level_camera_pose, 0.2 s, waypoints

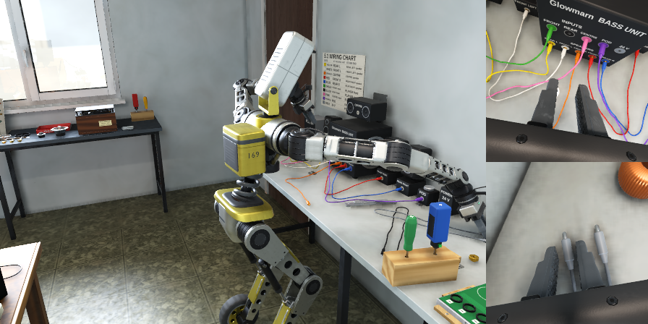R 808 682 1143, 44 82 -36, -63 0 -78, 23. L 314 417 1780, 52 82 24, 41 0 -91, 23. Base. Camera 698, -1 33 95, 100 4 0
R702671536544582464437500422023 L579604695552582524541500409023 B500500500

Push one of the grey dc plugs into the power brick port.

R702671536544582464437500422000
